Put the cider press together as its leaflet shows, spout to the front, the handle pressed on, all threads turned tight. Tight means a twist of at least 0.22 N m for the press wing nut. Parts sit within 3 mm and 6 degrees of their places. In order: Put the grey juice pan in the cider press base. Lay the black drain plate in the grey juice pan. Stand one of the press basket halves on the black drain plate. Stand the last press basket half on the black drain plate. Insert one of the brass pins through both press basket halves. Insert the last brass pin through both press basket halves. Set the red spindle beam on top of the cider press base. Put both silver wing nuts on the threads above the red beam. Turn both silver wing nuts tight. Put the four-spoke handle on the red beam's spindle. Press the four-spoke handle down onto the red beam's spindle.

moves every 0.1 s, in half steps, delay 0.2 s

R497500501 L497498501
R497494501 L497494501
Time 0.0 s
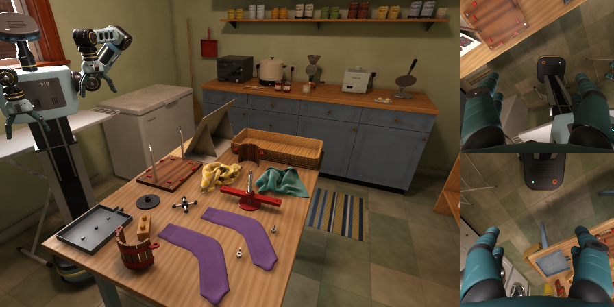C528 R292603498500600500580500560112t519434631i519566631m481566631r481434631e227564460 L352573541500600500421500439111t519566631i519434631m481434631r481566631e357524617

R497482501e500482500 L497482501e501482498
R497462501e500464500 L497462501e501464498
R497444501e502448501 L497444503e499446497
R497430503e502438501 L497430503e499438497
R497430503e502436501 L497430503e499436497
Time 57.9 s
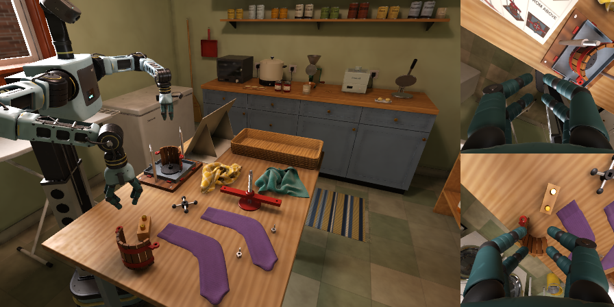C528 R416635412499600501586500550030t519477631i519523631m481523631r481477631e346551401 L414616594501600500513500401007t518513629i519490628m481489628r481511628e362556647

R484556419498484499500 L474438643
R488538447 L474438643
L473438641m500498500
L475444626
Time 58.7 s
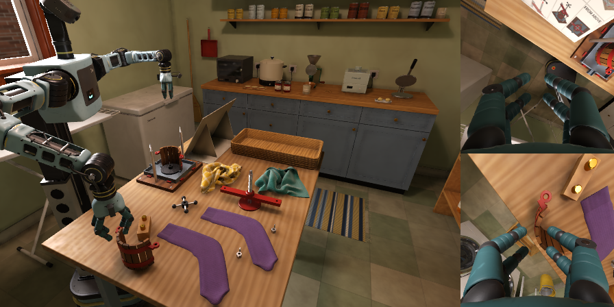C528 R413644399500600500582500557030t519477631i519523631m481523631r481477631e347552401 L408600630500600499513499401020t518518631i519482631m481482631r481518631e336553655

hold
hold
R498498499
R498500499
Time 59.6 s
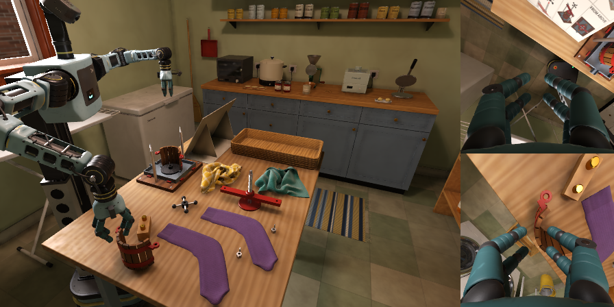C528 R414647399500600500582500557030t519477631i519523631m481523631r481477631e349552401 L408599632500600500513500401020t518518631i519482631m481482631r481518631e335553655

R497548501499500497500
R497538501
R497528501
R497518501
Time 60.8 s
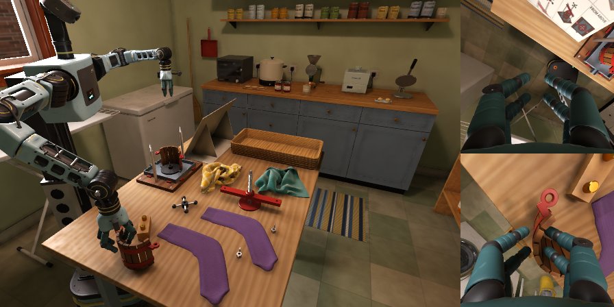C528 R414658399500600500582500557020t519482631i519518631m481517631r481483631e354554401 L408599632500600500513500401020t518518631i519482631m481482631r481518631e335553655

Rt500504500i500495500m500495500r500505500
Rt500504500i500495500m500495500r500505500
Rt500504500i500495500m500495500r500505500
Rt500504501i500495500m500500499r500501500
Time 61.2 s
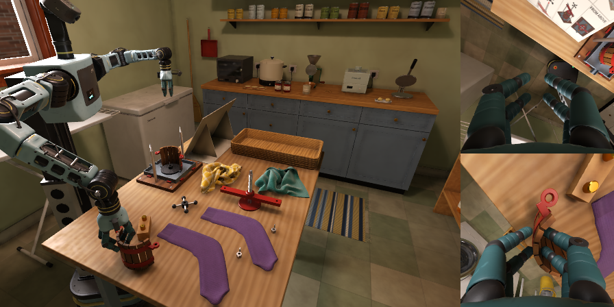C528 R414658400500600500582500557009t519487631i519512631m481512632r481488632e354554401 L408599632500600500513500401020t518518631i519482631m481482631r481518631e335553655

Rt500506498i500489495m500488495r500512495
Rt500520488i500468478m500466478r500533478
Rt500532476i500454458m500453458r500546458
Rt500534473i500453451m500452451r500548450
Ri500454452
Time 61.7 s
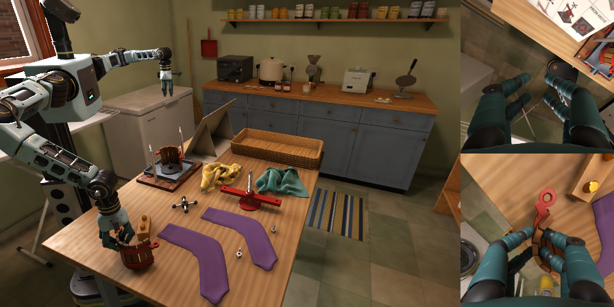C528 R414658399500600500582500557003t519490630i519509630m481509631r481491631e354554401 L408599632500600500513500401020t518518631i519482631m481482631r481518631e335553655

Rt499533475r500547451
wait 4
R499500502
hold
hold
hold
R497482501
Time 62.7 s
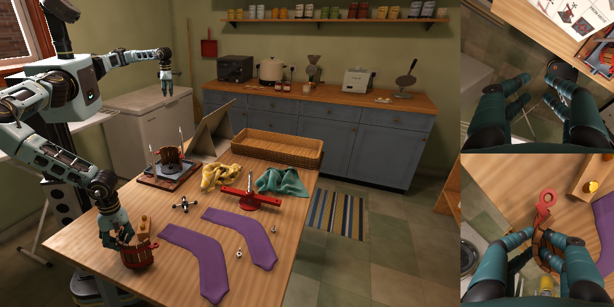C528 R414658400500600500582500557002t519491629i519509630m481509630r481491631e354554401 L408599632500600500513500401020t518518631i519482631m481482631r481518631e335553655

R497460501
R497420501e453486498
R498386506500502500500
R500366526
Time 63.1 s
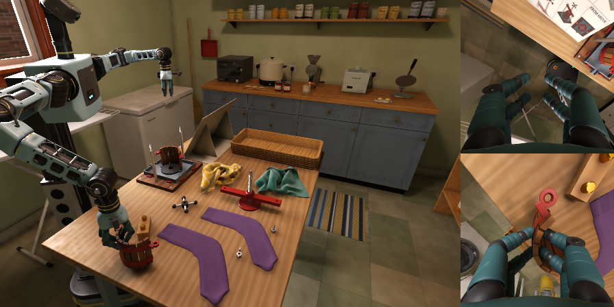C528 R414651400500600500582500557002t519491629i519509630m481509631r481491631e351553401 L408599631500600500513500401020t518518631i519482631m481482631r481518631e335553655

R503368554
R508394590500502500500
R512424620500504500500
R516450643
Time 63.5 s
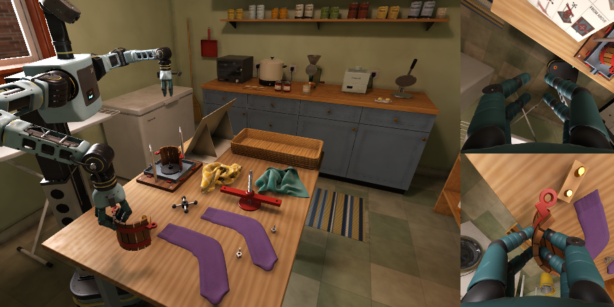C528 R414634406500600500583500556002t519491629i519509630m481509631r481491631e343550401 L407599632500600500513500401020t518518631i519482631m481482631r481518631e335553655

R518462653500504500500
R516468657
R516468659503504499500t499532476
R516470659503504499500
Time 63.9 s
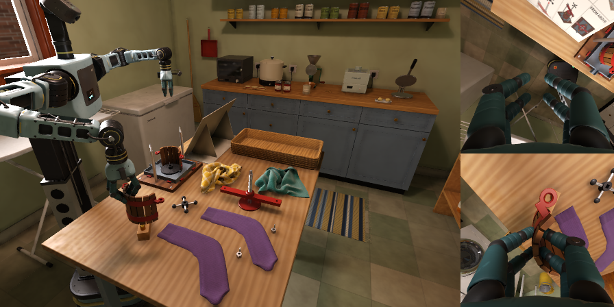C528 R417628427500600499584500555002t519491629i519509630m481509631r481491631e348551401 L408599632500600500513500401020t518518631i519482631m481482631r481518631e335553655

R516470659
R516470659500504500500
R516470657
R515470656500504500500e631522544
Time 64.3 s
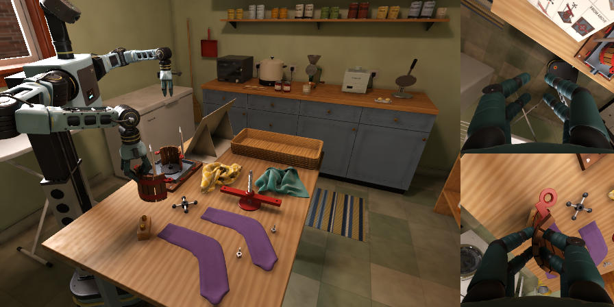C528 R420623454500600499585500553002t519491629i519509630m481509631r481491631e363555402 L408599632500600500513500401020t518518631i519482631m481482631r481518631e335553655

R515470656503504499500e631520560
R515468656e632514573
R515468656501504498500e630514587
R516468657e628508604
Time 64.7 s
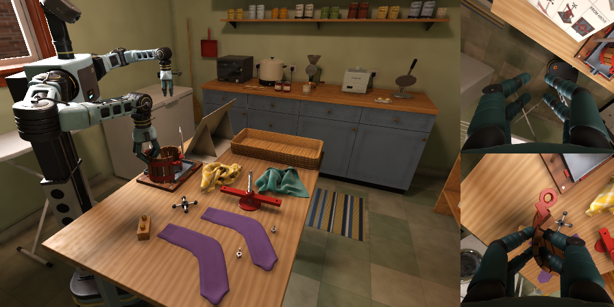C528 R423619475500600499586500551002t519491629i519509630m481509631r481491631e383559410 L408599632500600500513500401020t518518631i519482631m481482631r481518631e335553655

R516470657501504498500
R515472656
R510476656503504499500
R493494651503504499500
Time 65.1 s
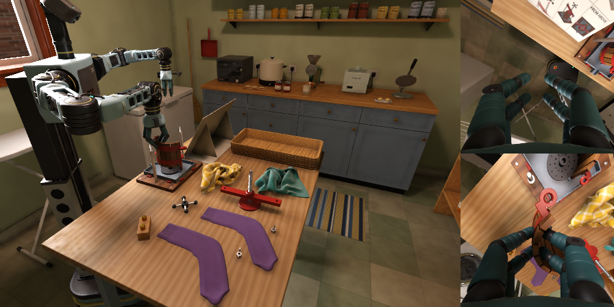C528 R426614502500600499587501549002t519491629i519509630m481509631r481491631e402560427 L408600632500600500513500401020t518518631i519482631m481482631r481518631e335553655

R471520640503504499500
R444556611501504498500
R423584580501504498500e521540574
R411606552501504498500e508550549
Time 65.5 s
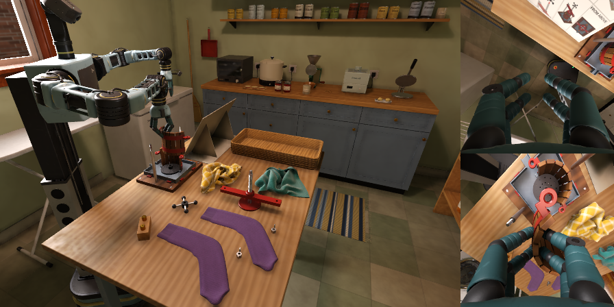C528 R424616521500600499588501548002t519491629i519509630m481509631r481491631e412563446 L408600632500600500513500401020t518518631i519482631m481482631r481518631e335553655

R408616533503504499500e499556534
R429614518e494556526
R455602509
R478572501502502501500
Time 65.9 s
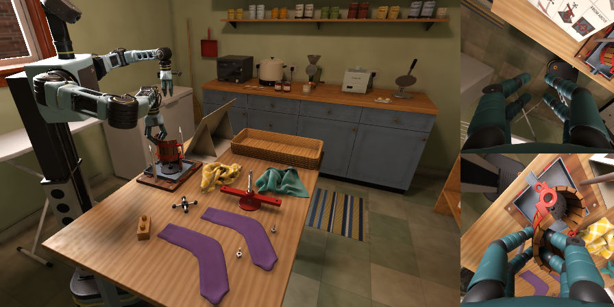C528 R410635529501600499589500545002t519491629i519509630m481509631r481491631e413570453 L408599632500600500513500401020t518518631i519482631m481482631r481518631e335553655

hold
hold
hold
hold
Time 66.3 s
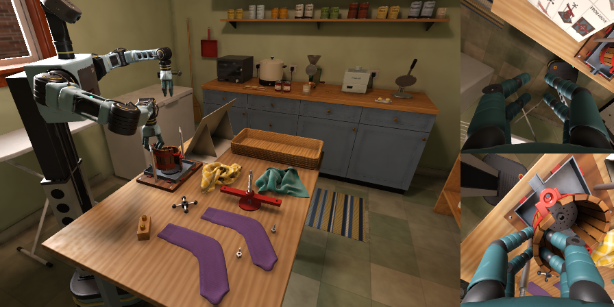C528 R409642529500600499589500545002t519491629i519509630m481509631r481491631e412575454 L408600632500600500513500401020t518518631i519482631m481482631r481518631e335553655

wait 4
R498498495t499531477i501454451r501547450
hold
hold
hold
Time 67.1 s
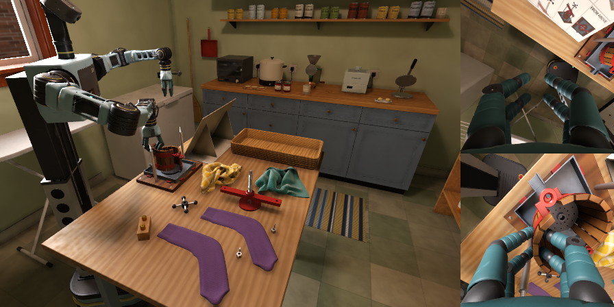C528 R408642529500600499589500545002t519491629i519508630m481509631r481491630e412575454 L408600632500600500513500401020t518518631i519482631m481482631r481518631e335553655

hold
R499504497502500496500
R500512496
R500520496503502493500
R500526494503502493500
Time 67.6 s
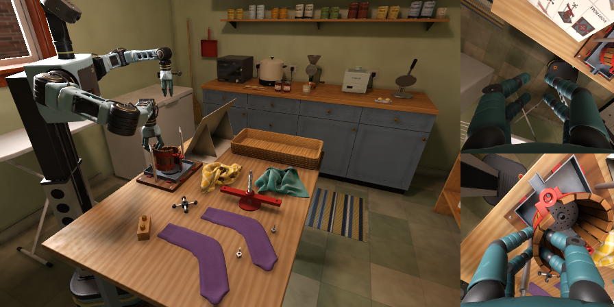C528 R409642529501600499589499545002t519491629i519508630m481509631r481491630e412575453 L408600632500600500513500401020t518518631i519482631m481482631r481518631e335553655

R502530496
R502532496
R499530497
R499526497501500498500
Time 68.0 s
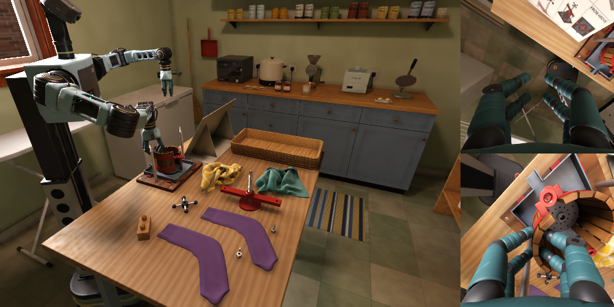C528 R409647528504600501590496544002t519491629i519508630m481509631r481491630e411577453 L408599632500600500513500401020t518518631i519482631m481482631r481518631e335553655

R499520497
R498516499
R500512500501496498500
R503508503500492500500
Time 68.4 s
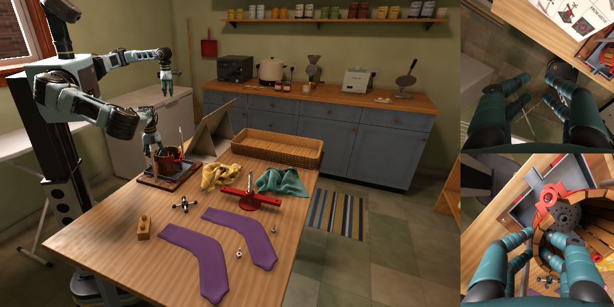C528 R409651528504600501590496544002t519491629i519508630m481509631r481491630e410579453 L408600632500600500513500401020t518518631i519482631m481482631r481518631e335553655

R507504505500488500500
R508502506500486500500
R510502507501486498500
R510502508501486498500
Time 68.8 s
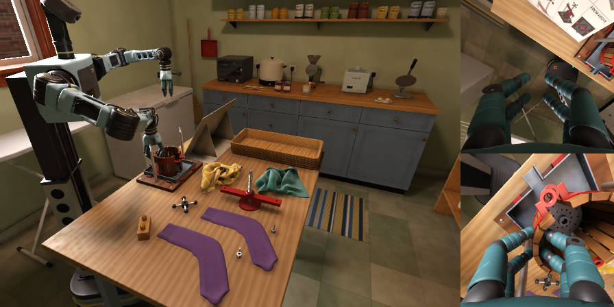C528 R410652529504600501588496548002t519491629i519509630m481509630r481491630e411579454 L407599632500600500513500401020t518518631i519482631m481482631r481518631e335553655

R510502508501486498500
R508502506502488501500t499531478i501454451m501453450r501547450
hold
hold
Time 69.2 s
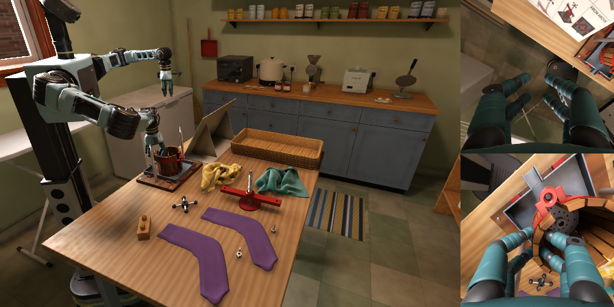C528 R411652530505600501584495553002t519491629i519509630m481509630r481491630e411579456 L408599632500600500513500401020t518518631i519482631m481482631r481518631e335553655

hold
hold
hold
R499502497
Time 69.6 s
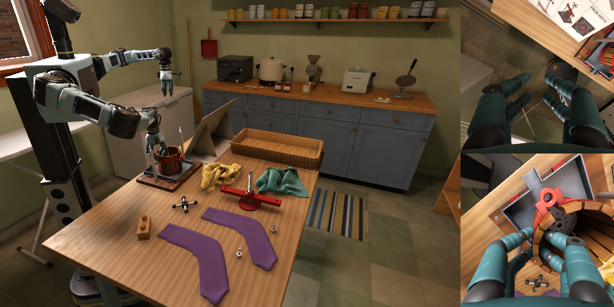C528 R412652531504600501583496556002t519491629i519509630m481509630r481491630e411579456 L408600632500600500513500401020t518518631i519482631m481482631r481518631e335553655

Rt499525485i501460466m501459466r501540466
Rt500509496i501484492m501483492r501517492
R497502497500500500500t500499500i500501500m500501500r500499500
Rt500497500i500503500m500503500r500497500
Rt500495500i500505500m500504500r500495500
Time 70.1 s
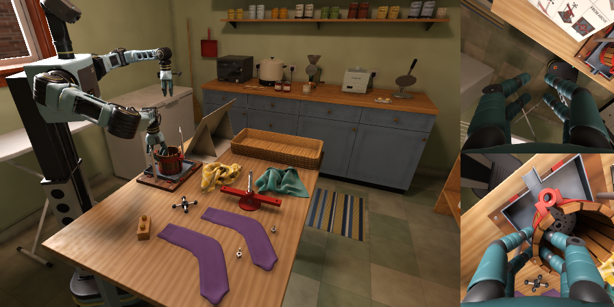C528 R412652531504600502583495556005t519489630i519510631m481511631r481490631e411578456 L408599632500600500513500401020t518518631i519482631m481482631r481518631e335553655

Rt500491501i500509500m500509500r500490500
R499500497i500510500m500509499
Rt499496501i500506500m500506500r500494500
Ri500502500m500502500r500498500
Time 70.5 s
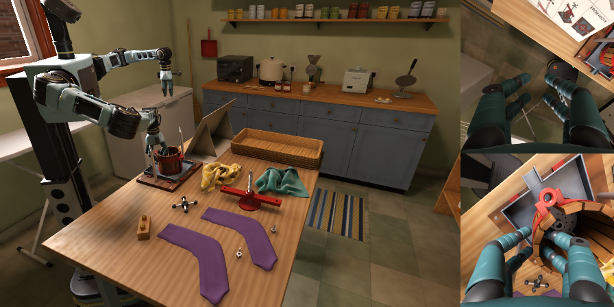C528 R412652531504600502583496556021t519481630i519518631m481518631r481482631e411579456 L408600632500600500513500401020t518518631i519482631m481482631r481518631e335553655

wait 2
R499480497
R499456497500498500500e508476497
R499428497e511462494
R501406498500496500500t500497500i500503500m500503500r500497500
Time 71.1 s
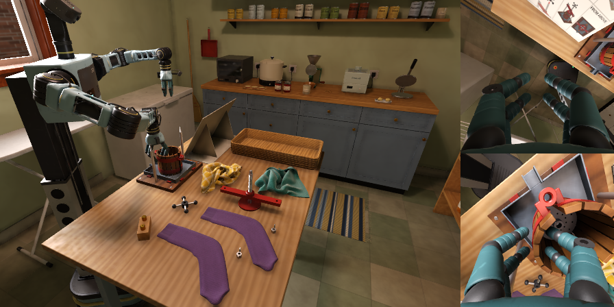C528 R412651531504600502583495556024t518480631i519520631m481520631r481480631e411578455 L408600632500600500513500401020t518518631i519482631m481482631r481518631e335553655

R521396496500494500500
R547394492499490502500
R575400486499484502500m500501500
R593410474499480502500
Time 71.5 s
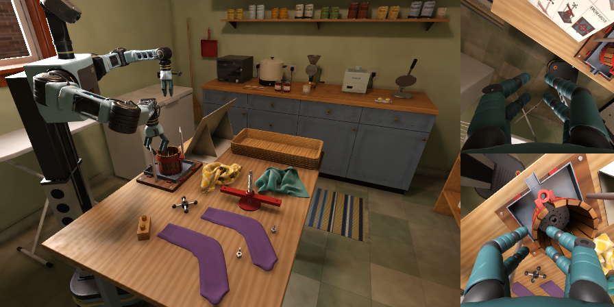C528 R415636531504600502581495558029t518478631i519523631m481523631r481477631e413570454 L407599632500600500513500401020t518518631i519482631m481482631r481518631e335553655

R590434447499474502500
R573462414499472502500
R542498385499472502500
R516524370498474499500e453496396
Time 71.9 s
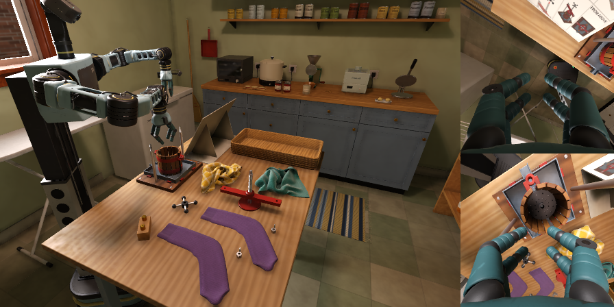C528 R427625527503600502575497566030t518477631i519523631m481523631r481477631e413564448 L408600632500600500513500401020t518518631i519482631m481482631r481518631e335553655

R495542363498476499500e443498393
R487550362498476499500e434496394
R485552361497478501500
R485552361497478501500
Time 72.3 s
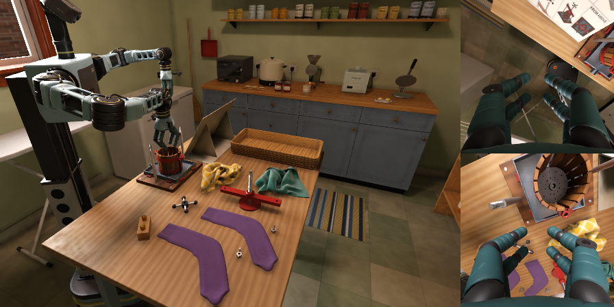C528 R430629505503600502564497577030t518477631i519523631m481523631r481477631e405564432 L408599632500600500513500401020t518518631i519482631m481482631r481518631e335553655

R482554362497478503500
R482552362499478502500
R482554362499478502500
R485552361497478501500
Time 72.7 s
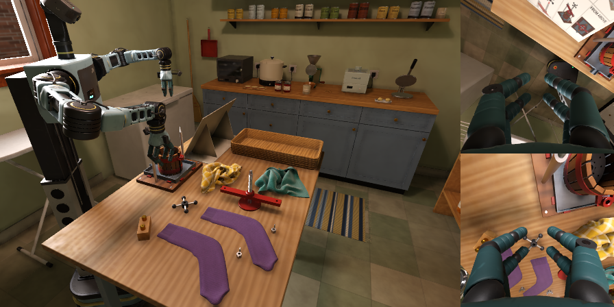C528 R428636487502600502556498583030t518477631i519523631m481523631r481477631e392564417 L408599632500600500513500401020t518518631i519482631m481482631r481518631e335553655

R485554361497478501500
R485552361497476501500
R482552362497476501500
R483552365497478501500
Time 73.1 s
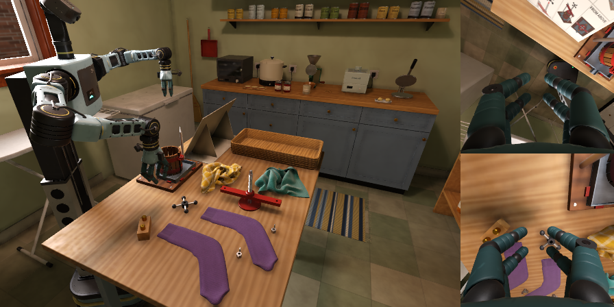C528 R426646463501600502544498590030t518477631i519523631m481523631r481477631e379562408 L408599632500600500513500401020t518518631i519482631m481482631r481518631e335553655

R484546378498480499500
R487538397498484499500
R490524431
R494512463498494499500
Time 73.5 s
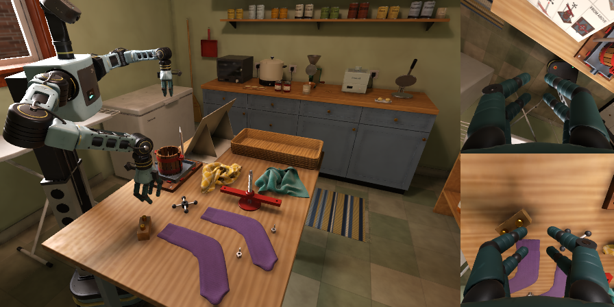C528 R424652446500600501535499594030t518477631i519523631m481523631r481477631e369560404 L408599632500600500513500401020t518518631i519482631m481482631r481518631e335553655

R497504486
hold
hold
R498500499
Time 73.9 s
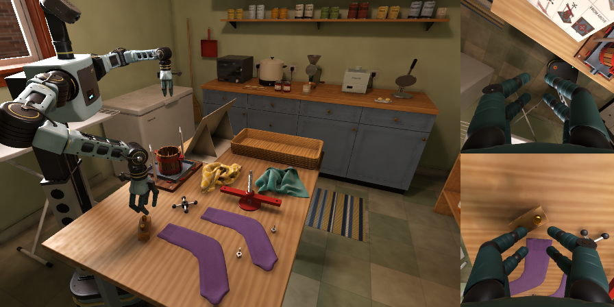C528 R423655439500600501531499595030t518477631i519523631m481523631r481477631e368560404 L408599632500600500513500401020t518518631i519482631m481482631r481518631e335553655

R498502499
R497514501
R497530501
R497546503
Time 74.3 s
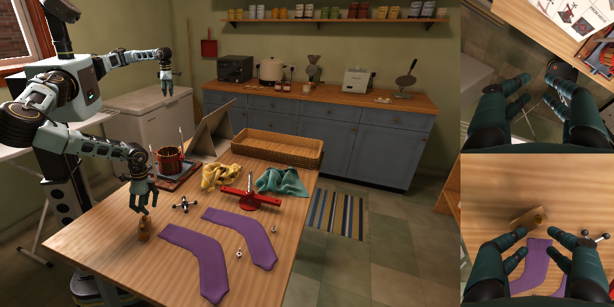C528 R423655439500600500531500595030t518477631i519523631m481523631r481477631e368560404 L408599632500600500513500401020t518518631i519482631m481482631r481518631e335553655

R497554503
R497554503
R497548501
R498538499498502499500
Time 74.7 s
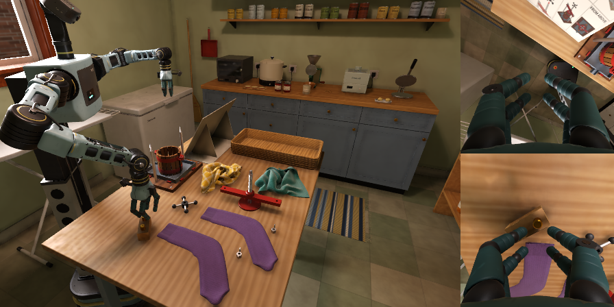C528 R423664440500600500531500595030t518477631i519523631m481523631r481477631e371563405 L408599632500600500513500401020t518518631i519482631m481482631r481518631e335553655

R497530501
hold
R497510501500500500500
hold
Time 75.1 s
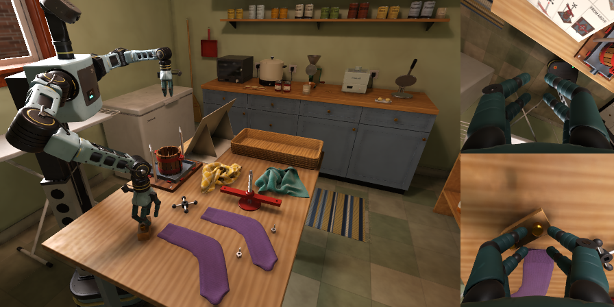C528 R423668440500600500532500595030t518477631i519523631m481523631r481477631e374565406 L408599632500600500513500401020t518518631i519482631m481482631r481518631e335553655

Rt500504500i500495500m500495500r500505500
hold
Rt500504500m500495500
Rt500504500i500495500m500495500r500505500
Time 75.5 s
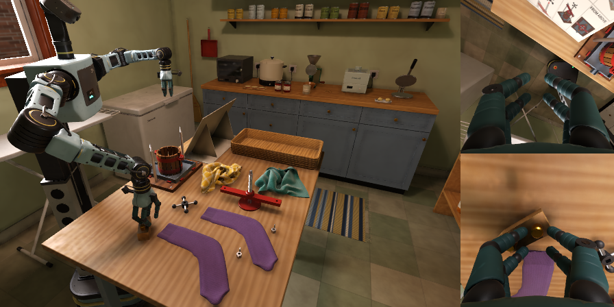C528 R423669440500600500532500595024t518480631i519520631m481520631r481480631e374565407 L408599632500600500513500401020t518518631i519482631m481482631r481518631e335553655

Rt500504500i500495500m500495500r500505500
Rt500504500m500495500r500505500
Rt500504500i500495500m500495500r500505500
Rt500499500i500501500m500495500r500505500
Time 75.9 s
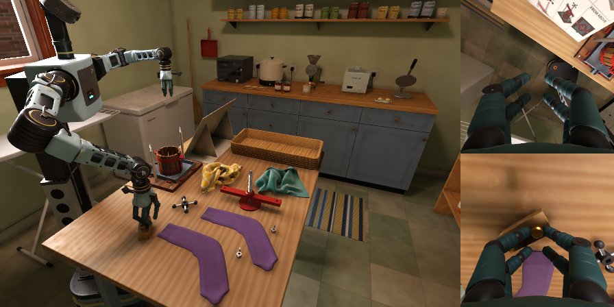C528 R423669440500600500532500595016t518484631i519516631m481515631r481485631e374565407 L408599632500600500513500401020t518518631i519482631m481482631r481518631e335553655

Rt500502499i500495498m500497499r500503499
Rt500506497i500489495m500492496r500508496
Rt500511496i500483493m500487494r500512494
Rm500488494r500512494
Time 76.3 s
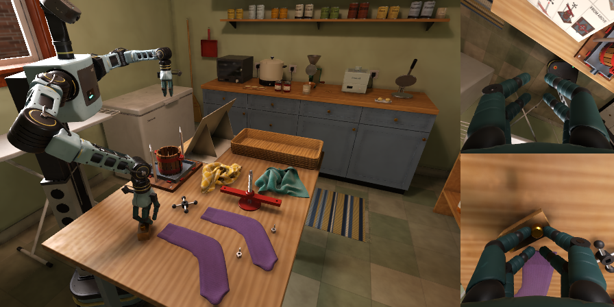C528 R423669440500600500532500595014t518485630i519514631m481508629r481492629e374565407 L408599632500600500513500401020t518518631i519482631m481482631r481518631e335553655

hold
Ri500484494r500508496
hold
hold
hold
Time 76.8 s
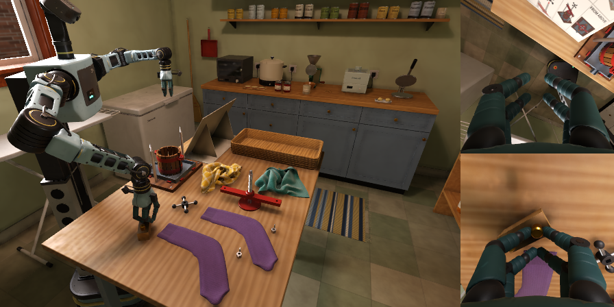C528 R423669440500600500532500595013t518485630i519514631m481505628r481494628e374565407 L408599632500600500513500401020t518518631i519482631m481482631r481518631e335553655

hold
hold
R497498501
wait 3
R498482499
R498464499
R498436499
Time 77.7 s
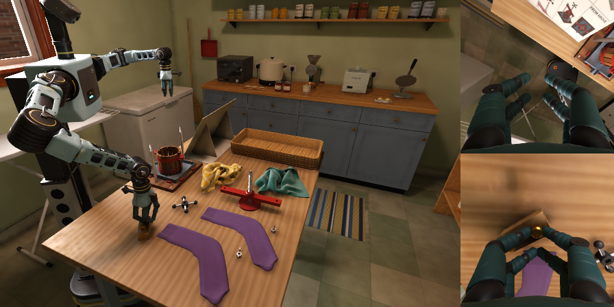C528 R423668440500600500532500595013t518485630i519514631m481505628r481494628e374565406 L408599632500600500513500401020t518518631i519482631m481482631r481518631e335553655

R498414504500502500500
R502392512500504500500
R504382528499508502500
R514400565499512502500
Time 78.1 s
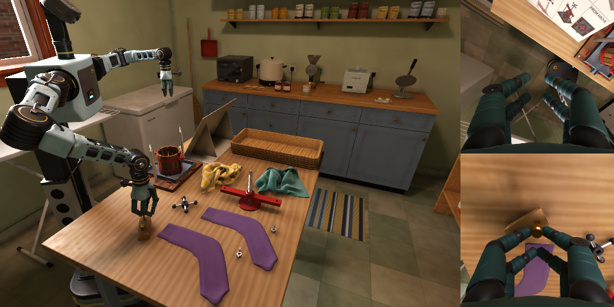C528 R423657440500600500533500595013t518485630i519514631m481505628r481494628e369561404 L408599632500600500513500401020t518518631i519482631m481482631r481518631e335553655

R523430601501514503500e551504517
R530458630501514503500e586514534
R533474642501516503500
R534482647502516501500
